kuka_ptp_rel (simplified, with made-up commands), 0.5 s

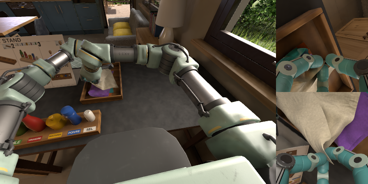R joints 92 1 -85 89 -143 88 75, 559 166 114, 46 35 -82, -88 24 -40, 0, tips 0 -1 139, 10 8 148, -7 6 147. L joints 83 22 -77 55 -132 71 18, 777 168 58, 56 -16 -81, 83 10 55, 5, tips 0 15 147, 8 -3 146, -8 -3 146. Torso joints 244. Base. Head -10 48. Camera 105 -12 478, 65 -12 -75, -17 -98 0

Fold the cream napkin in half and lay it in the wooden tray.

R: PTP_REL {A1 -0.08, A2 -1.00, A3 -1.34, A4 -0.85, A5 0.36, A6 0.49, A7 -1.11}
L: GRIP(0.0)
